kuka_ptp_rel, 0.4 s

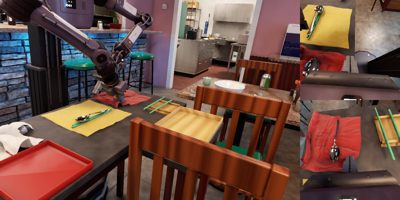R joints 70 30 -114 97 -27 -3 -123, 391 35 29, -1 57 -82, 100 1 0, 2. L joints 51 58 -116 122 -11 -13 -148, 223 37 30, 1 -67 -74, -100 0 -1, 2. Torso joints 810. Base. Camera 987 -743 379, -47 82 -33, 85 52 8

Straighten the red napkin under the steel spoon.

R: PTP_REL {A1 0.02, A2 -2.67, A3 0.79, A4 -3.40, A5 -0.73, A6 1.38, A7 0.58}
R: GRIP(2.8)
L: PTP_REL {A1 -0.34, A2 0.05, A3 -0.19, A4 0.06, A5 0.62, A6 -0.28, A7 -0.53}
L: GRIP(0.1)
